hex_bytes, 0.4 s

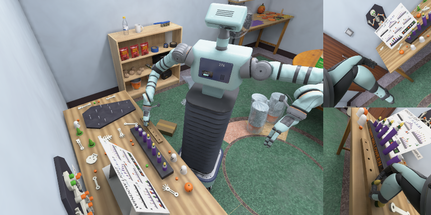R -119 940 907, 0 100 1, -23 1 -97, 4, tips 15 26 91, 15 48 92, 5 37 63. L 451 585 482, 0 100 0, 80 0 60, 81, tips 13 10 103, 18 -89 104, 3 -90 105. Base. Camera 957, -1 65 76, 100 2 0

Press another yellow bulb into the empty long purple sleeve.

8018017597F480F800FFF7FB81F7E980D7FC7EF8018007D8800800800800800800000800800800800800800800800800800800800
